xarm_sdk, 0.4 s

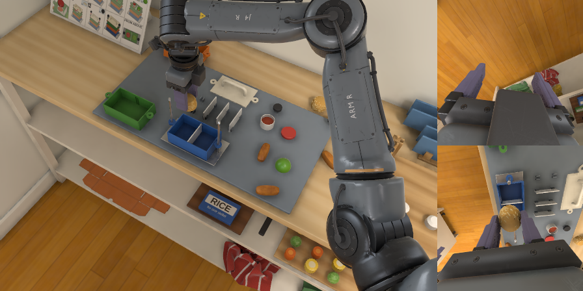R 208 -740 1046, 0 1 -100, -70 -71 0, 41. L 385 -76 772, 0 0 -100, 0 -100 0, 94. Base. Camera 360 -93 1794, -20 -53 -82, -95 32 2
right.set_servo_cartesian([208.3, -740.2, 1045.8, -179.9, 0.3, -44.7])
right.set_gripper_position(368)
left.set_servo_cartesian([385.4, -75.9, 771.6, 180.0, -0.1, 0.0])
left.set_gripper_position(850)
base.move(0.0, 0.0, 0.0)

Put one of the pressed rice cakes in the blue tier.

right.set_servo_cartesian([215.9, -756.6, 979.5, -180.2, -0.2, -49.1])
right.set_gripper_position(341)
left.set_servo_cartesian([384.8, -75.5, 771.3, 180.0, 0.0, 0.0])
